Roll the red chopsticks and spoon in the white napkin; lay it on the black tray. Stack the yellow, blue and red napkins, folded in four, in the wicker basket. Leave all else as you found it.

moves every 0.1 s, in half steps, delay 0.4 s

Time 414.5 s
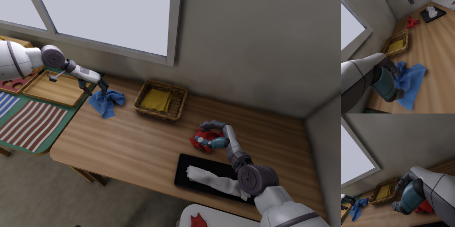C554 R544643331426551544551500586037t521529653i530587654m506587654e586592174 L414673407500600500402500482042t521473653i530410654m506411654e299593342

L494510501
L497510502
L497512502
L498512501
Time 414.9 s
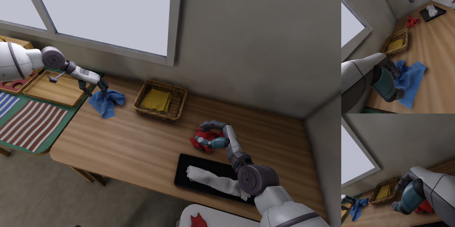C554 R544643331426551544551500586037t521529653i530587654m506587654e586592174 L412675408500600500402500482042t521473653i530410654m506411654e299594342

L497512502
L497510502
L497510502
L498512501
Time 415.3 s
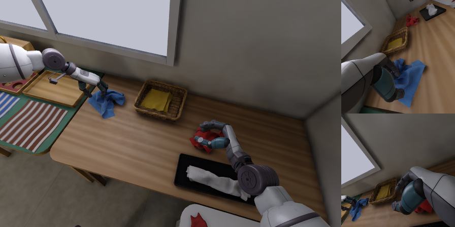C554 R544643331426551544551500586037t521529653i530587654m506587654e586592174 L412678408500600500402500482042t521473653i530410654m506411654e299595342

L500512500
L500512500
L500512500
L500512500
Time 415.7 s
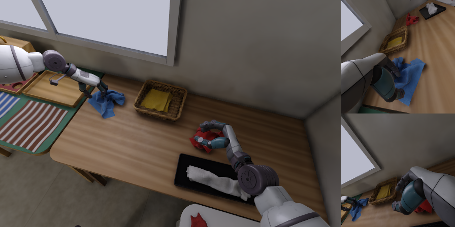C554 R544643331426551544551500586037t521529653i530587654m506587654e586592174 L411680408500600500402500482042t521473653i530410654m506411654e299595342

L500512500
L500512500
L500512500499500498500
L500512500
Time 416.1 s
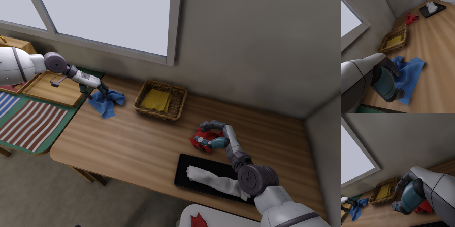C554 R544643331426551544551500586037t521529653i530587654m506587654e586592174 L411683408500600500402500482042t521473653i530410654m506411654e299596342

L500512500
L500512500
L500510500
hold
